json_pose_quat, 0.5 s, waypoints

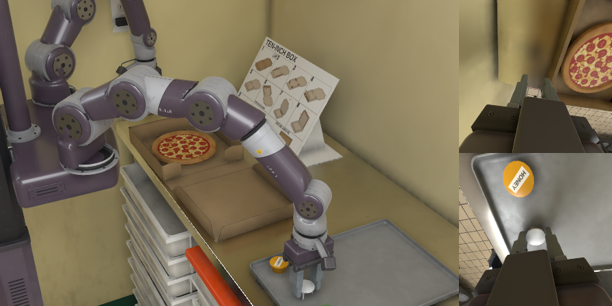R 413 -564 918, 0 1 -100, 100 5 0, 39. L 365 325 991, 0 -1 -100, 6 -100 1, 33. Base. Camera -143 -1357 1788, 37 79 -49, 90 -43 0
{"right": {"position": [0.413, -0.564, 0.918], "rotation": [0.002, -0.690, -0.723, -0.002], "gripper": 0.039}, "left": {"position": [0.365, 0.325, 0.991], "rotation": [0.004, 1.000, 0.029, -0.001], "gripper": 0.033}, "base": [0.000, 0.000, 0.000]}

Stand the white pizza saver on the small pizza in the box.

{"right": {"position": [0.413, -0.559, 0.943], "rotation": [0.000, -0.690, -0.723, -0.003], "gripper": 0.035}, "left": {"position": [0.365, 0.325, 0.992]}}
